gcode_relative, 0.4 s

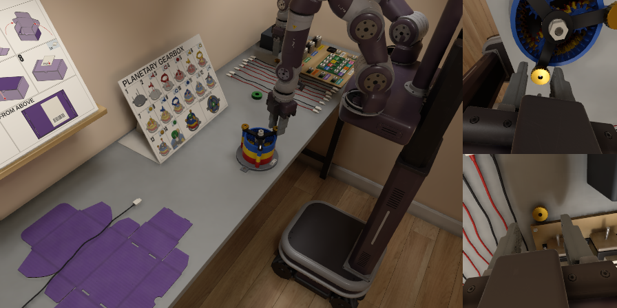R 580 -284 61, -1 0 -100, 1 -100 0, 56. L 284 290 113, 0 1 -100, 92 -39 0, 33. Base. Camera -123 1292 948, 37 -64 -67, -83 -55 7

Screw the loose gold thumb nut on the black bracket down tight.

T1 G91 G1 X0.1 Y-0.4 Z-0.2
T2 G91 G1 X-0.1 Y0.1 Z-0.3 A0.2 B0.1 C-10.3 S15.2
